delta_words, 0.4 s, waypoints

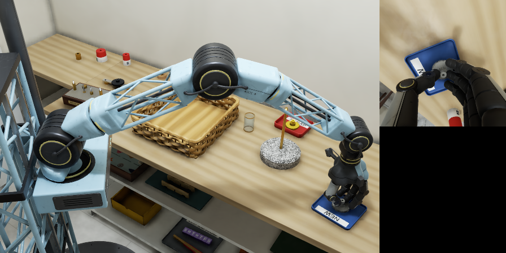R 480 1046 976, 7 100 3, 93 -8 36, 11, tips 0 -17 175, 30 14 177, 0 17 178, -30 15 177. Base. Camera 1887, -1 60 80, 100 2 0

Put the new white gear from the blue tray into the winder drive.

R left 20 up 60 away 10 cw 5 tipright 3 close 11t500505498i500499500m500494498r500499500 B499500500
